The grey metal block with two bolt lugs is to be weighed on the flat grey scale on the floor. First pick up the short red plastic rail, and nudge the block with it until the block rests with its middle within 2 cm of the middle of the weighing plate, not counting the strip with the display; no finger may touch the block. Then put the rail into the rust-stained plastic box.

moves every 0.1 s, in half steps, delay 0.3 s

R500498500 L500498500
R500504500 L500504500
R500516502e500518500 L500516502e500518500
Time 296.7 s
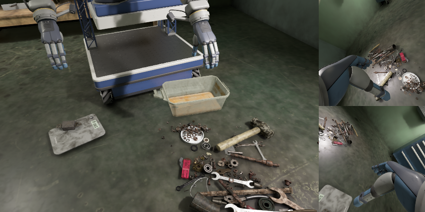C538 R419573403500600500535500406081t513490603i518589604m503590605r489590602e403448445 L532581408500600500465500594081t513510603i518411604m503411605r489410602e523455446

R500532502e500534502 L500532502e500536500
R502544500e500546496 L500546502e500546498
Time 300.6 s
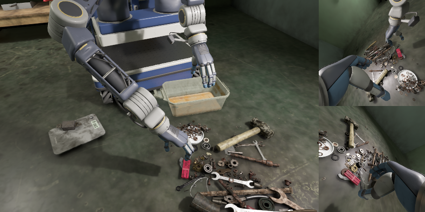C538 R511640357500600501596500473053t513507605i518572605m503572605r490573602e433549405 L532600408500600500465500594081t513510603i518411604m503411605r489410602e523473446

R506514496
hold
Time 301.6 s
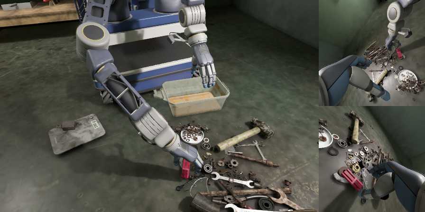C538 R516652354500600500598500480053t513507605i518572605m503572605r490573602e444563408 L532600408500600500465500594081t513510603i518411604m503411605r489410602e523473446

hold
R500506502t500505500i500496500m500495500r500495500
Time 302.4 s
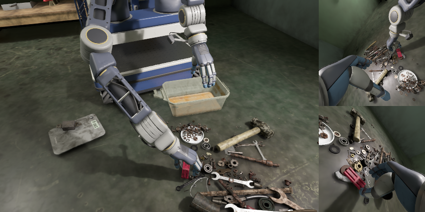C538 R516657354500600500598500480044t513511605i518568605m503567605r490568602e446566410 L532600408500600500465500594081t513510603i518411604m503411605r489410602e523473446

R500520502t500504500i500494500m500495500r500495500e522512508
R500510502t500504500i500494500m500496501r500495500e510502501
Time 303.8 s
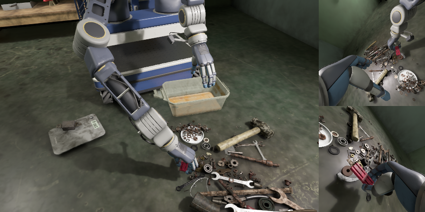C538 R514653356499600499595501470021t513522604i518555605m503556604r489553603e444561407 L532600408500600500465500594081t513510603i518411604m503411605r489410602e523473446

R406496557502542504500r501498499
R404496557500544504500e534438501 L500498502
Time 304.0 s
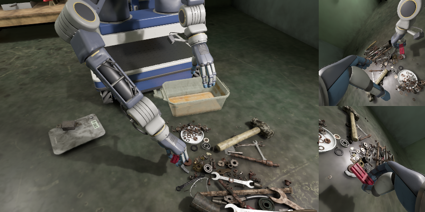C538 R505650362498600499591501459021t513522604i518554605m503555604r489552602e439546404 L532600408500600500465500594081t513510603i518411604m503411605r489410602e523473446

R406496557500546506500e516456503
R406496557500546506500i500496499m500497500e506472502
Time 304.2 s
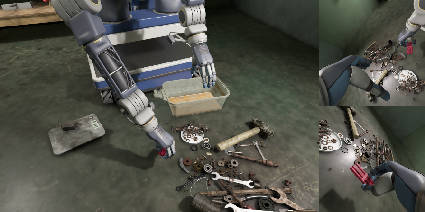C538 R495649368497600501584503446020t513522604i518554606m503555604r489552602e443531402 L532600408500600500465500594081t513510603i518411604m503411605r489410602e523473446

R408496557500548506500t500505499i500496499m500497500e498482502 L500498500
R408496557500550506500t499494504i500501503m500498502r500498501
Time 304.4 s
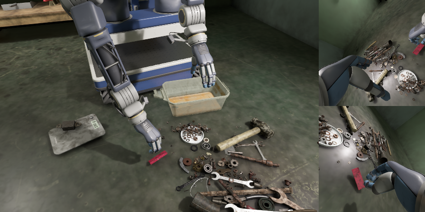C538 R485649375496600501573504432003t514534601i517546603m503554604r490550601e447524402 L532599408500600500465500594081t513510603i518411604m503411605r489410602e523473446

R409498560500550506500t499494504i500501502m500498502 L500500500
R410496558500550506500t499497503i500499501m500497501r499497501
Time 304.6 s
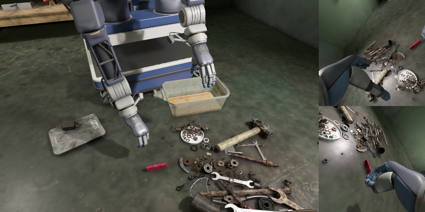C538 R474648381494600502560505420000t514536601i517545603m503552604r490550601e447521402 L532599408500600500465500594081t513510603i518411604m503411605r489410602e523473446

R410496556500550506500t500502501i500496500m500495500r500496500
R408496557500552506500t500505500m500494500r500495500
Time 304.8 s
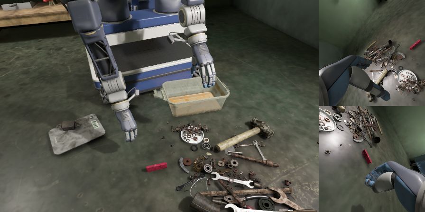C538 R464648387492600503543506410002t513533603i517546605m503551605r490549602e446520402 L532600408500600500465500594081t513510603i518411604m503411605r489410602e523473446

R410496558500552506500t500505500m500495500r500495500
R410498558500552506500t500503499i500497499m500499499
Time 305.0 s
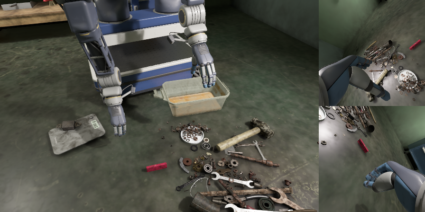C538 R454648394491599505525507403004t513531605i517545605m503549605r489547602e443520402 L532600408500600500465500594081t513510603i518411604m503411605r489410602e523473446

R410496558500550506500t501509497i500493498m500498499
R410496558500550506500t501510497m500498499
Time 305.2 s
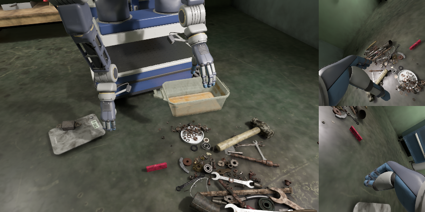C538 R444647400490599506505507400000t513533605i517544606m503546606r490544602e439521403 L532600408500600500465500594081t513510603i518411604m503411605r489410602e523473446

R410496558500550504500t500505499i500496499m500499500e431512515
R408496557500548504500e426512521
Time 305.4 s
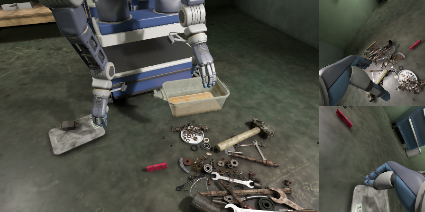C538 R434647406489599508485506401000t513534605i518543606m503544605r489542602e434522403 L532600408500600500465500594081t513510603i518411604m503411605r489410602e523473446

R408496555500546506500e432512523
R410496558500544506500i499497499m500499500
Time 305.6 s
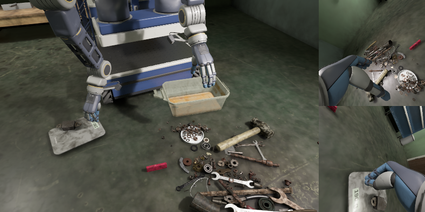C538 R424647413489599510466506406000t512536604i518543606m503543605r489542602e428524404 L532600408500600500465500594081t513510603i518411604m503411605r489410602e523473446

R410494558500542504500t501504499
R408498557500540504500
